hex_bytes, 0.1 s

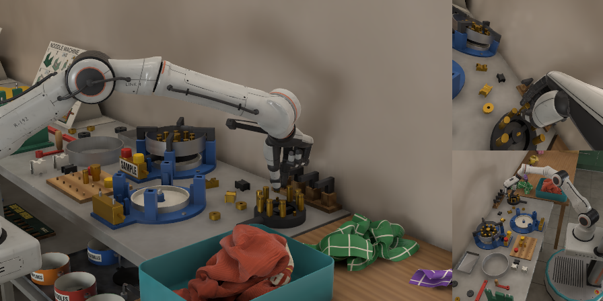R 124 631 1658, -2 99 16, 30 -14 94, 1, tips 21 57 176, 35 83 178, 9 76 176, -14 61 79, -31 60 72. Base. Camera 1513, 0 31 95, 100 1 0

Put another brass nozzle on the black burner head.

7F37F3856800800800FFF800800800800800800800800800800800800800800800800800800
